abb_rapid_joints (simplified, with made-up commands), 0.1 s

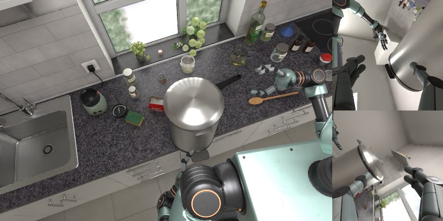R joints 7 16 108 113 -82 -42, 437 -74 411, 0 99 16, 42 -14 90, 74, tips 0 -46 145, 12 45 147, -12 45 147. L joints -55 26 105 -19 73 -34, 210 191 241, 61 -70 37, 79 47 -40, 100, tips 0 59 146, 12 -58 147, -12 -58 147. Torso joints 934. Camera 32 281 1088, 46 2 -89, -14 -99 -9
T_ROB_R: MoveAbsJ [7.0,15.6,108.0,113.4,-81.6,-41.9], v10, fine, tool0;
T_ROB_R: g_MoveTo 73.5;
T_ROB_R: Set_thumb [0.0,-45.8,145.4];
T_ROB_R: Set_index [11.5,44.8,146.8];
T_ROB_R: Set_middle [-11.5,44.8,146.8];
T_ROB_L: MoveAbsJ [-55.4,26.3,105.1,-19.4,73.3,-34.3], v10, fine, tool0;
T_ROB_L: g_MoveTo 100.1;
T_ROB_L: Set_thumb [0.0,59.1,145.9];
T_ROB_L: Set_index [11.5,-58.0,146.9];
T_ROB_L: Set_middle [-11.5,-58.1,146.8];
Set_torso [934.5];

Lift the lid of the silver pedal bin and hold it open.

T_ROB_R: g_MoveTo 73.7;
T_ROB_R: Set_thumb [0.0,-46.1,145.4];
T_ROB_R: Set_index [11.5,45.1,146.8];
T_ROB_R: Set_middle [-11.5,45.1,146.8];
T_ROB_L: MoveAbsJ [-53.0,27.1,105.6,-18.7,79.5,-28.1], v200, fine, tool0;
T_ROB_L: g_MoveTo 100.5;
T_ROB_L: Set_thumb [0.0,59.5,145.8];
T_ROB_L: Set_index [11.5,-58.4,146.9];
T_ROB_L: Set_middle [-11.5,-58.4,146.8];
